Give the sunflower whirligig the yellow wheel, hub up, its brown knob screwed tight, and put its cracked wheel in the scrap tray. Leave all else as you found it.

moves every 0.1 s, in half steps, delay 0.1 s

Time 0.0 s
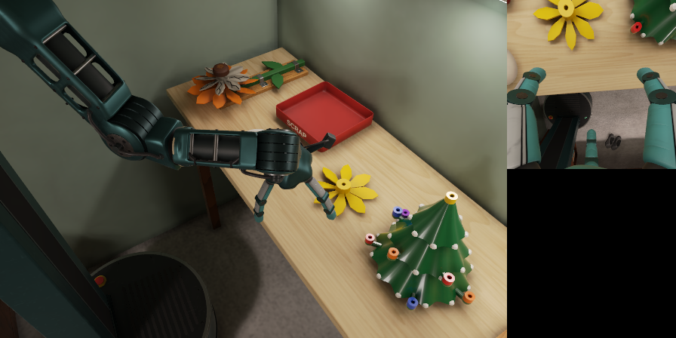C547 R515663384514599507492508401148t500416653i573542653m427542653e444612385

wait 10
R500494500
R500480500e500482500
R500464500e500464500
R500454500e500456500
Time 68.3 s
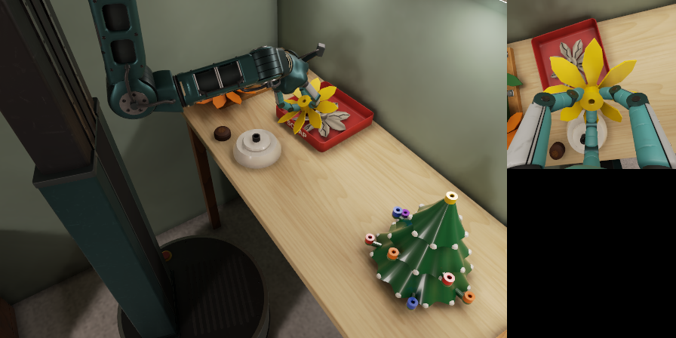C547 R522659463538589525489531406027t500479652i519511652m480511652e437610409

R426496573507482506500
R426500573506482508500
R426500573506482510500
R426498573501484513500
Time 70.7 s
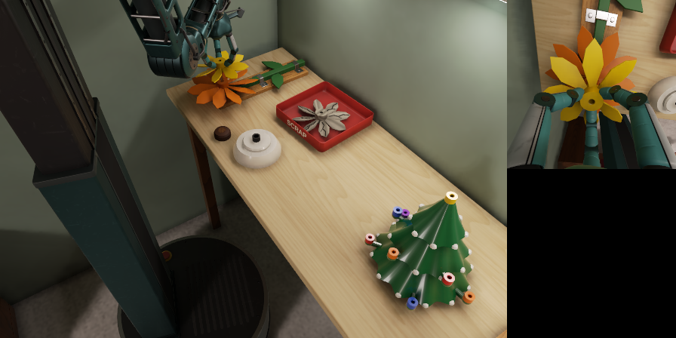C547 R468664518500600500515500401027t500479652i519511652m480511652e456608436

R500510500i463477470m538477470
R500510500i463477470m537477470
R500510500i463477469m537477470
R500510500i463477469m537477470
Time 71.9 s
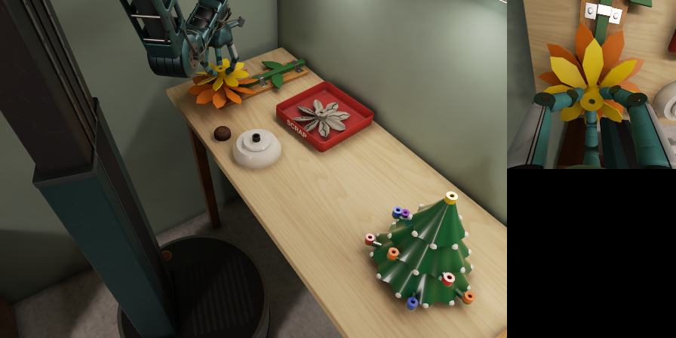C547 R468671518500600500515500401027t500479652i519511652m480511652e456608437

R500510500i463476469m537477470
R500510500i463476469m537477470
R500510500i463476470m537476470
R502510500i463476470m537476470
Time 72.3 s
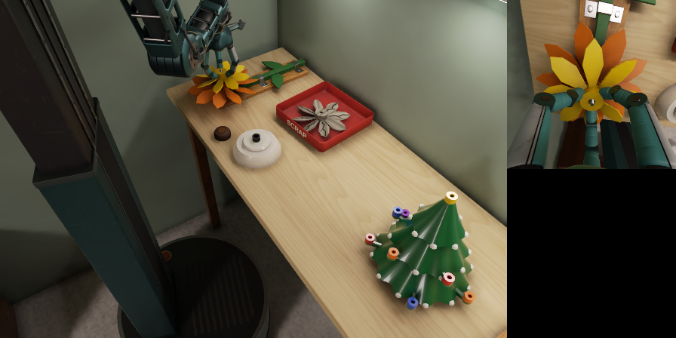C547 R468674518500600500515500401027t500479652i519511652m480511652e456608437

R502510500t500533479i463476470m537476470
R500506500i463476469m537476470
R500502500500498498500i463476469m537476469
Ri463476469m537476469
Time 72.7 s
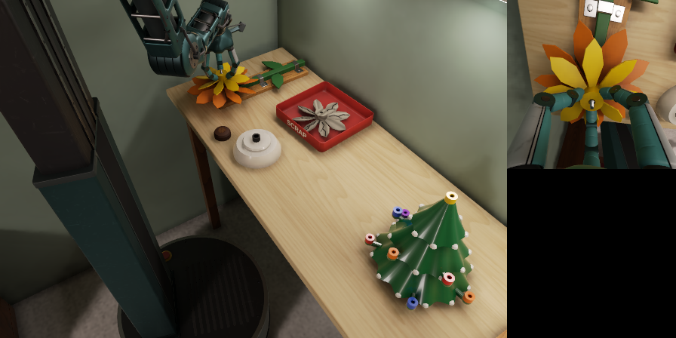C547 R468675518500600500516500401027t500479652i519511652m480511652e456608437

R500502500500500500500i463476469m537476470
Rt500527484i469480477m531480477
Rt500511496i487491494m513491494
R500502500500498500500t500499500i500500501m500500501
Rt500499500i501500500m499500500
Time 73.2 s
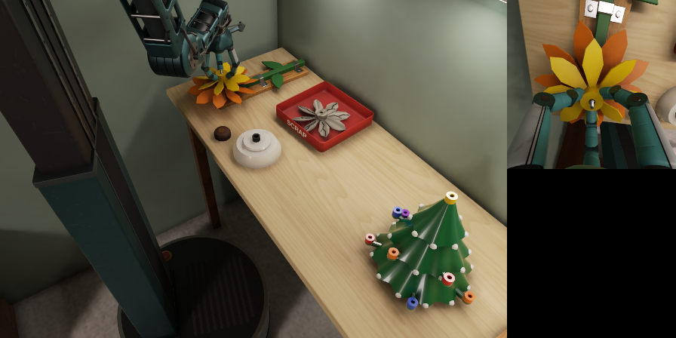C547 R468675518500600501516500401029t500478652i520512652m479512652e456608437

R500502500t500498500i501501500m499501500
R500490500i501501499m499501499
R500472498i500500499
R500454490506494499500t500493500i506503500m494503500
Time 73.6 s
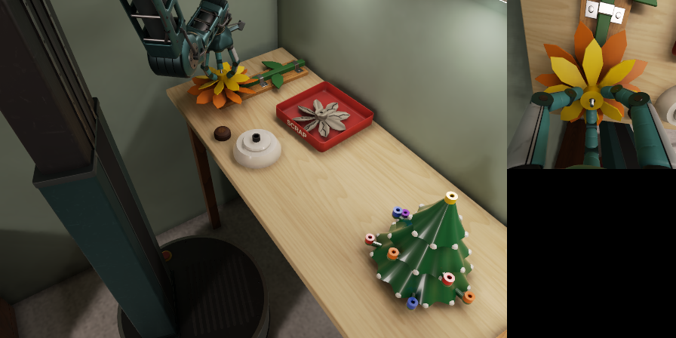C547 R468672518500600500517500401033t500476652i522513652m478513652e456608436

R500444475513488497500t500487500i511506500m489506500
R501454453520484495500t500485500i512507500m488507500
R501472436522480493500m492505500
R502488424522476493500
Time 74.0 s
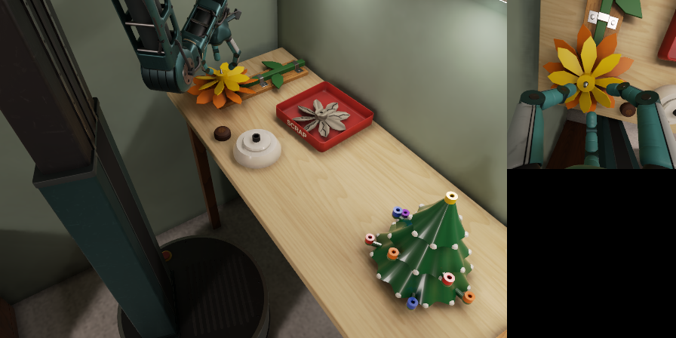C547 R468662509503599514528513405060t500461652i533519652m467519652e452611421

R501498420519474490500
R502504416511472490500
R503506414500470492500
R502516416494468492500
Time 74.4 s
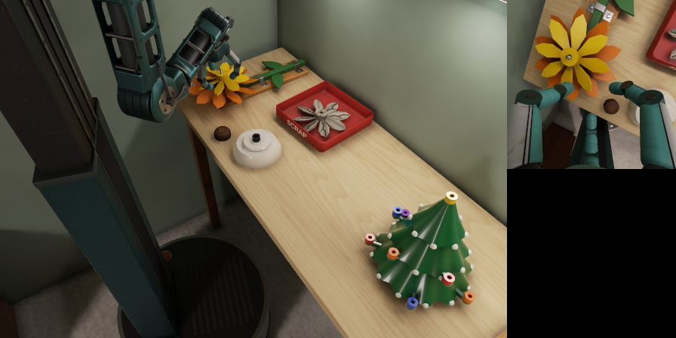C547 R469662494505597524546519413063t500460652i534520652m465520652e447611406

R503528422489468493500
R502542435482472498500
R502552449475476500500
R504560468475478502500
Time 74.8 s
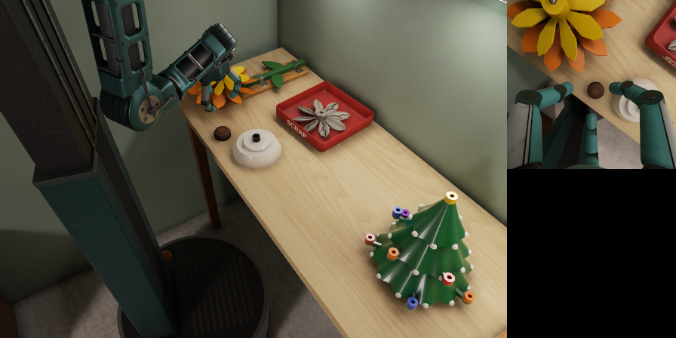C547 R469671476504599513567508426063t500460652i534520652m465520652e441610401

R503562480476480504500
R502552490483486504500
R501540496489492501500
R500522500496496501500
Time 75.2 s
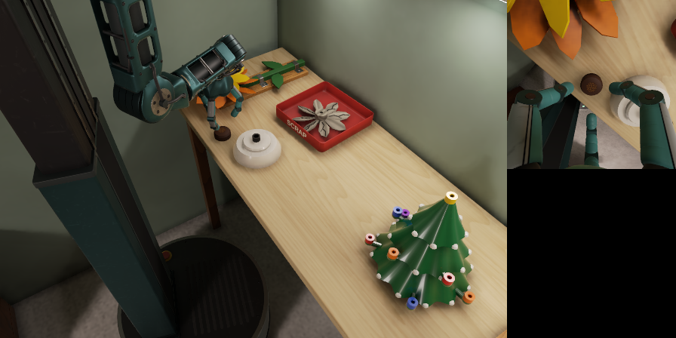C547 R469682473500600500574500433063t500460652i534520652m465520652e446611408

R500506500
hold
hold
R500514500
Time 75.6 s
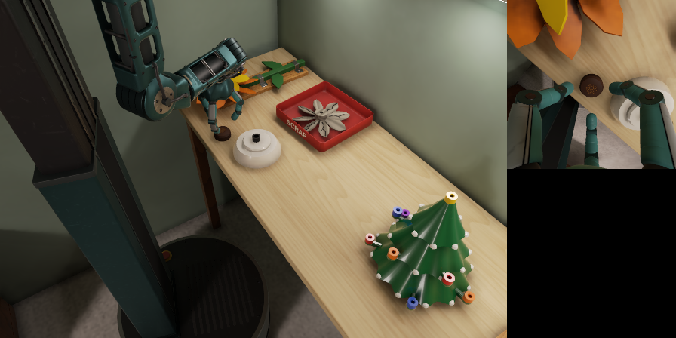C547 R469683473500600500575500434063t500460652i534520652m465520652e446611408

R500530500
R500540500
R500546500
R500538500
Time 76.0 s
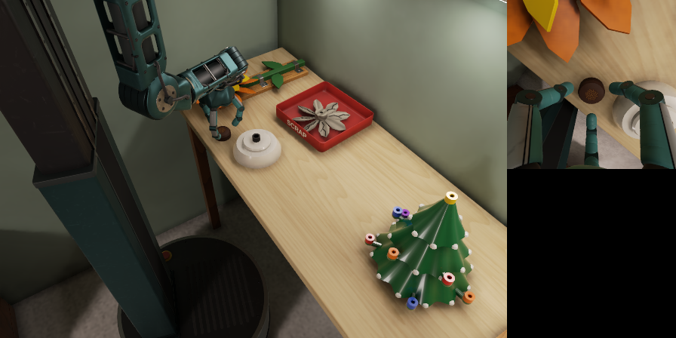C547 R469690473500600500575500434063t500460652i534520652m465520652e447611409

R500526500t500503500i498499500m502499500
R500512500t500508500i493496500m507496500
R500504500500498500500t500512500i490494500m510494500
Rt500512500i490494500m510494500
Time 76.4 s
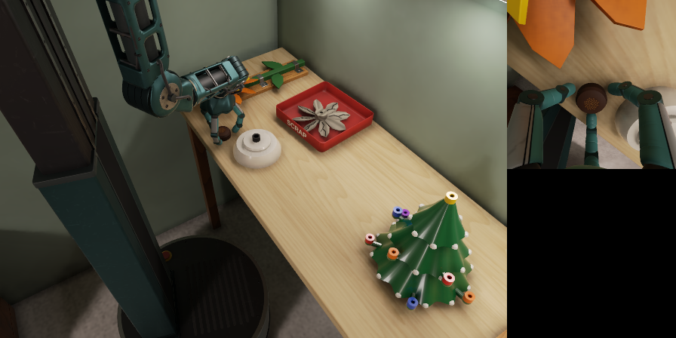C547 R469695473500600500575500434050t500467652i529517652m471517652e448611411

R500500500500498500500t500504499i496498499m504498499
Rt500513494i483490492m517490492
Rt500526487i468481481m532481481
Rt500533482i461477472m539477472
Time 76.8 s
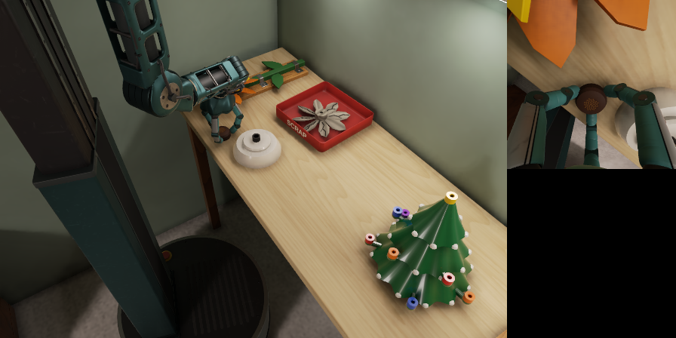C547 R469695473500600500576500435042t500471652i526515651m474515651e448611412

Ri462478473m538478473
R500496500i463478474m537478474
R500482500502498499500
R500462500504496499500
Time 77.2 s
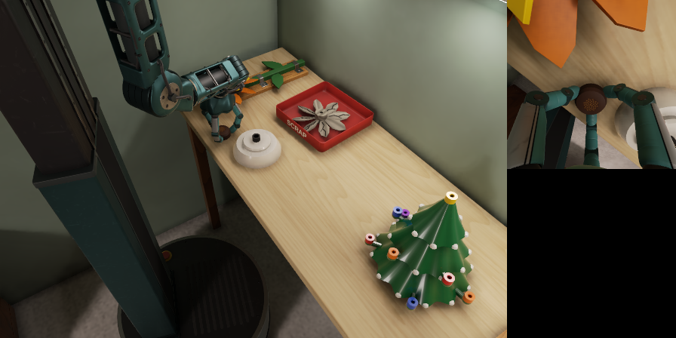C547 R469694473500600500576500435040t500471651i525514651m475514651e448611411

R500438502511492497500
R499418506518486492500
R498412518525482492500
R499414531525480492500
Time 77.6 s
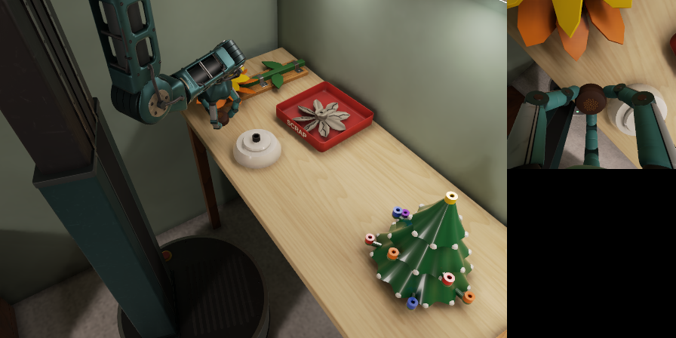C547 R469677475504599514582504443040t500471651i525514651m475514651e443610404

R498424549516478492500
R498438565508476494500
R500460584503474497500
R499478597497474497500
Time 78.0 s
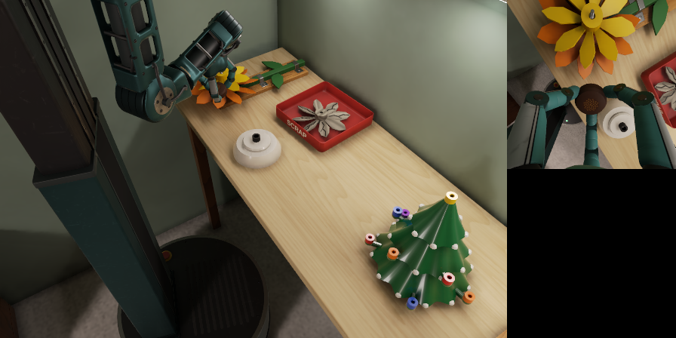C547 R469664489506597523591504459040t500471651i525514651m475514651e449611412

R498490598485476501500
R498498598477478502500
R498502592474482504500
R496506582476486504500
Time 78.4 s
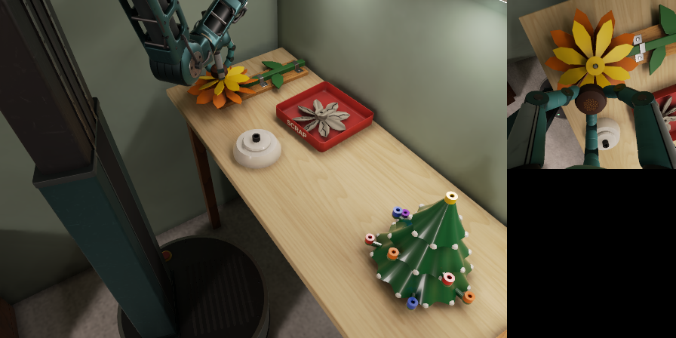C547 R468663508503599511596500473040t500471651i525514651m475514651e458609432

R499512555483490504500
R500518527491494502500
R500514508
hold
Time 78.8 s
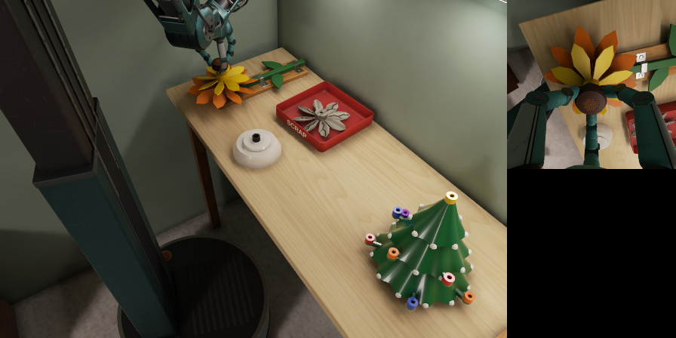C547 R468666518500600500598500480040t500471651i525514651m475514651e464601453

hold
hold
hold
R500504500
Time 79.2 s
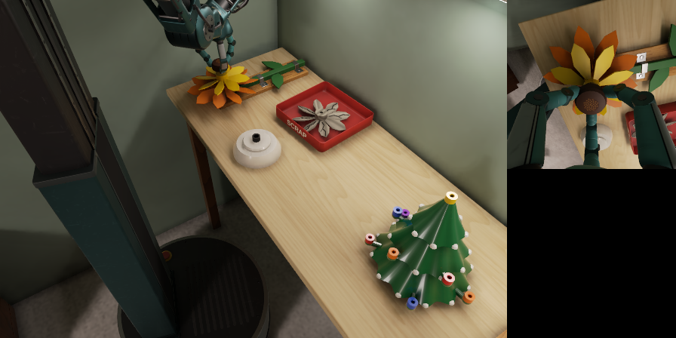C547 R468666518500600500598500479040t500471651i525514651m475514651e464601452

R500508500
R500510498
R500508498
R500510500i464477474m536477474
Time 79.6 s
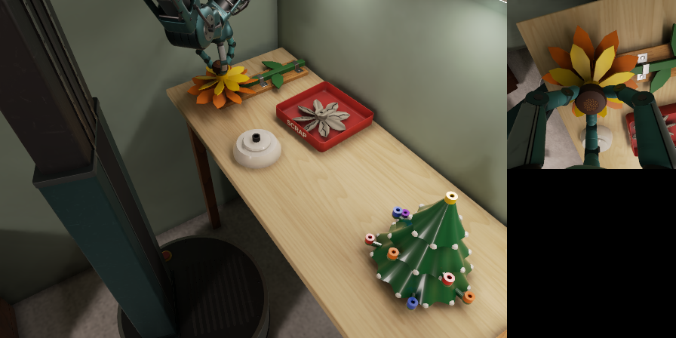C547 R468668518500600500598500479040t500471651i525514651m475514651e464601452

R500510500i464477474m536477474
R500508500i464477474m536477474
R500508500i464477474m536477474
Ri464477474m536477474
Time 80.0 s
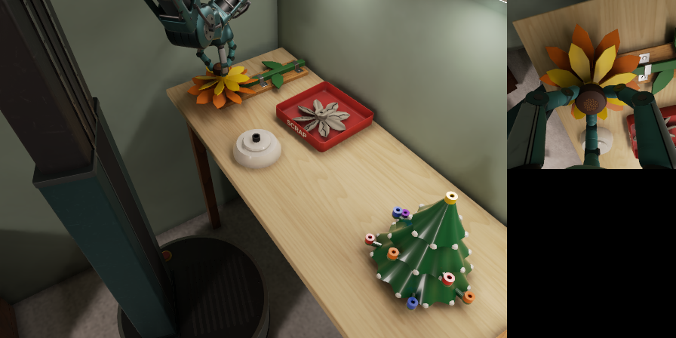C547 R468670518500600500598500479040t500472651i525514651m475514651e464601453

R500504500i464477474m536477474
Ri464477474m536477474
Ri464477474m536477474
R500500502i464477474m536477474
Ri464477474m536477474
Ri464477474m536477474
Ri464477474m536477474
